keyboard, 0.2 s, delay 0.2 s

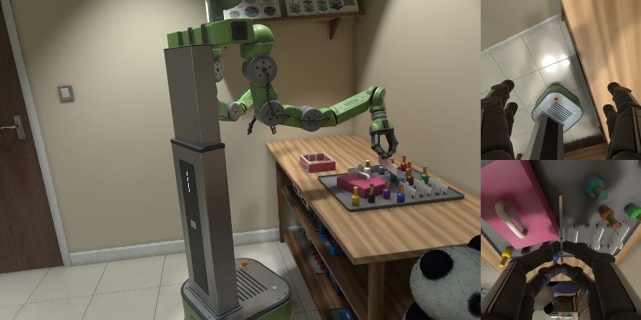R 560 436 1439, 5 90 -43, 99 -1 10, 0, tips 18 -5 147, 18 8 146, -18 5 146, -18 -6 146. L 90 435 2093, 0 100 0, 95 0 -31, 126, tips 18 74 147, 18 -74 147, -18 -74 147, -18 74 147. Base. Camera 581, -2 27 96, 100 8 0

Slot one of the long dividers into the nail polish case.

R> a22 w42
